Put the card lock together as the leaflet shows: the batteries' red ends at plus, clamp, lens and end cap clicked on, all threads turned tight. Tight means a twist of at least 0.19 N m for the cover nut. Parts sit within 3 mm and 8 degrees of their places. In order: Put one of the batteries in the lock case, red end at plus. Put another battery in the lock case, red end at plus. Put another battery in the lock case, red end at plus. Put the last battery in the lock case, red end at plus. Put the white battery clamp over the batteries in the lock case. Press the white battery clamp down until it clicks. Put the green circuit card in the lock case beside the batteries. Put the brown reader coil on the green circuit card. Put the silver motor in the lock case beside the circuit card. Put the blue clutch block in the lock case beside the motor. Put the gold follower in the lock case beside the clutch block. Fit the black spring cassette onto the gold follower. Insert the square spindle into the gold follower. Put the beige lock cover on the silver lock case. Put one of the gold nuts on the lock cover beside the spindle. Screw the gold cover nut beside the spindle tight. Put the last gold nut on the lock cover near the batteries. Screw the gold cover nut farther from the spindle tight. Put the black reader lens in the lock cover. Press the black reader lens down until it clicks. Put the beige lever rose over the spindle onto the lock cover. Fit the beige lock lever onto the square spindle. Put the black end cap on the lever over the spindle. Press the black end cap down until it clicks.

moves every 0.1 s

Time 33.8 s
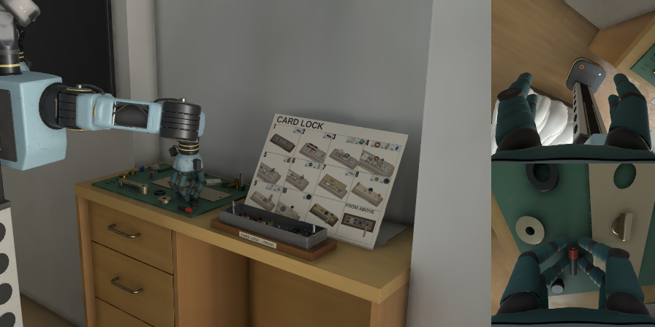C516 R453649682495600506575500566014t519485631i519515631m481515631r481486631e457577604 L310591746500600500598500482112t519566631i519434631m481434631r481566631e241567734

Rt500504500i500496500m500496500
Rt500501499i500498499m500496498r500504498
Rm500497498r500504498
Rt500499500
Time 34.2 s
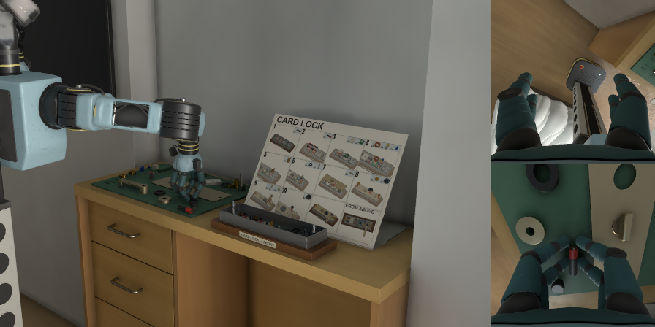C516 R453649682495600506575500566009t519487630i519512630m481513631r481487631e457577604 L310591746500600500598500482112t519566631i519434631m481434631r481566631e241567734

hold
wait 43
R500497499
R500494499
R500491499
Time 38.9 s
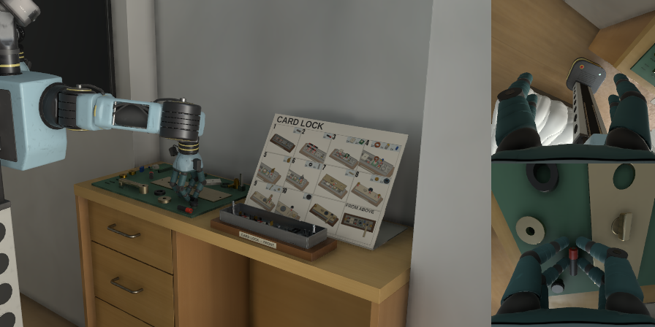C516 R453649682495600506575500566009t519487631i519512630m481514631r481487631e457577604 L310591746500600500598500482112t519566631i519434631m481434631r481566631e241567734

R499488499
R499486499
R499485499
R500487499
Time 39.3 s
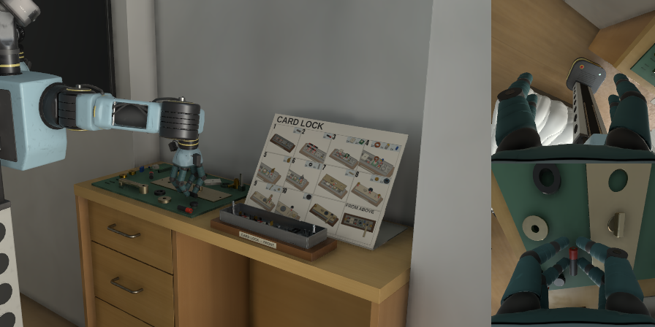C516 R453645682495600507575500566009t519487631i519512630m481514631r481487631e456576603 L310591746500600500598500482112t519566631i519434631m481434631r481566631e241567734

R499491500
R499495499
hold
hold
